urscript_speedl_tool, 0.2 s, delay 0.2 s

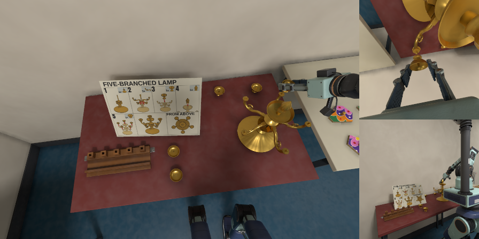R 420 573 415, -19 77 61, -96 -2 -27, 51. Base. Camera 814, -4 90 43, 100 4 0

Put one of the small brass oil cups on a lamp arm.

speedl(in_tool([0.017, -0.002, 0.021, 0.00, 0.00, 0.00]), a=5)
rq_move(178)
set_base([0.000, 0.000, 0.00])
